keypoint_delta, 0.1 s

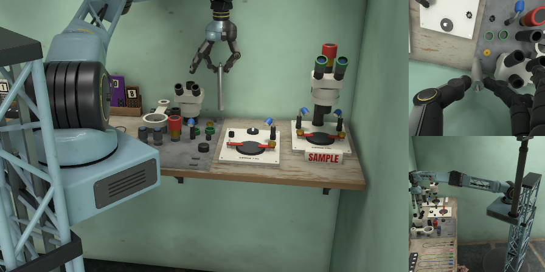R 57 488 1632, 0 100 1, -100 0 -1, 19, tips 0 -21 175, 30 104 172, 0 20 177, -30 103 173. Base. Camera 717, 0 43 90, 100 1 0

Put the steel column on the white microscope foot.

R536488467484501507516501494t500519492i500495503m500471486r500497501 B500500500
